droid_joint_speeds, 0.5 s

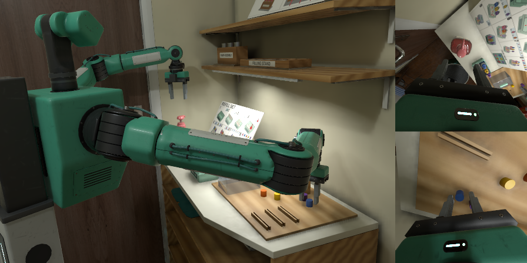R joints 69 60 -75 83 -100 86 17, 625 -469 834, -1 -1 -100, -10 100 -1, 39. L joints 114 34 -103 72 109 -96 -124, 699 251 1129, 1 -1 -100, 33 -94 1, 64. Torso joints 596. Base. Camera -316 -936 1347, 67 70 -25, 71 -70 -6

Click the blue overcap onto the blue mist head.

[-0.02, -0.01, 0.00, -0.02, 0.00, -0.02, -0.01, 1.00, 0.00, 0.00, 0.00, 0.00, 0.00, 0.00, 0.00, 0.42, 0.000, 0.000, 0.000, 0.000]
